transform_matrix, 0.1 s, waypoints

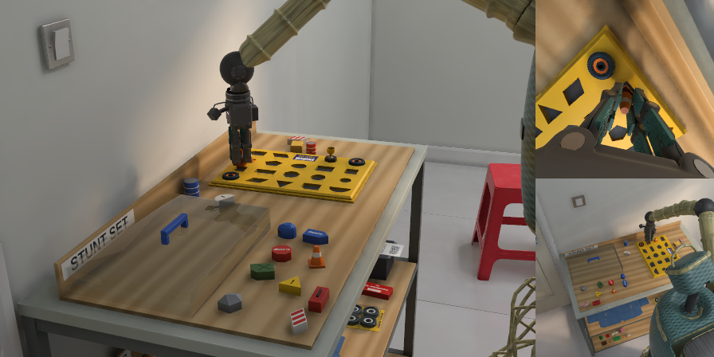R 876 -250 863, 0 0 -100, 50 -87 0, 18. Camera 295 1398 1512, 27 -88 -38, -96 -28 -3
matrix: 0.867 0.497 0.004 0.876 0.497 -0.867 0.003 -0.250 0.005 -0.001 -1.000 0.863; gripper: 0.018

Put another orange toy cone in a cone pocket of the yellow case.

matrix: 0.868 0.497 0.004 0.877 0.497 -0.868 0.003 -0.251 0.005 -0.001 -1.000 0.863; gripper: 0.010
